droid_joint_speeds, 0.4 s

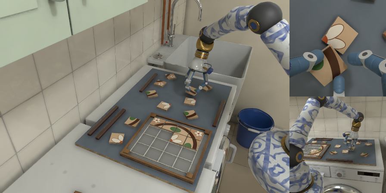R joints 9 43 -33 88 42 68 -72, 529 -196 67, 8 29 -95, 95 25 16, 40, tips 0 -31 146, 21 12 144, -24 17 147. Torso joints 519. Base. Camera 307 768 651, 36 -75 -55, -90 -44 2

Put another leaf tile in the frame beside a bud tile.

[-0.83, -0.35, -0.16, 0.66, 0.30, -0.75, 1.31, 0.82, 0.000, 0.000, 0.000, 0.000, 0.000, 0.000, 0.000, 0.000, 0.000, 0.000, 0.000, 0.000, 0.000]
